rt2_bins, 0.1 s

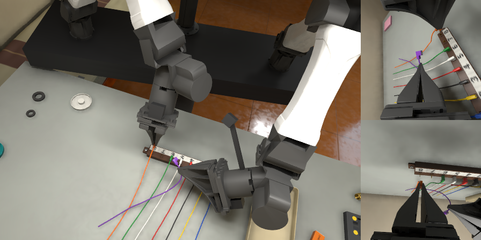R 373 -30 53, 62 -10 -78, 17 99 1, 4. L 449 40 78, 4 -84 -54, -73 34 -59, 0. Camera 675 -2 601, -56 4 -83, -10 99 11

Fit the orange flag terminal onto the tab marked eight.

0 129 128 128 129 128 128 255 128 128 128 128 128 128 255
